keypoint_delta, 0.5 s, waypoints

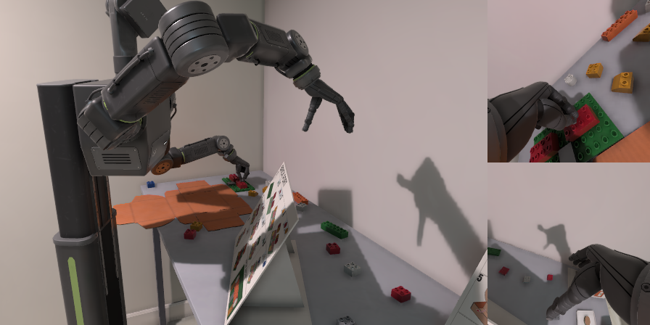R 197 162 877, 0 100 0, 100 0 -3, 81, tips 13 -10 103, 18 89 104, 3 90 105, -11 90 102, -24 88 86. L -7 529 1597, 2 100 1, -93 2 -37, 0, tips 11 -34 105, 19 -38 104, 5 -41 104, -8 -35 49, -18 -34 44. Base. Camera 570, 0 27 96, 100 0 0

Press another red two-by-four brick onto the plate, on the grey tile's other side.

R502500504500500500500500500 L499496500497499498497500498t501495498i502497501m500499501r500499501l501500502 B500500500
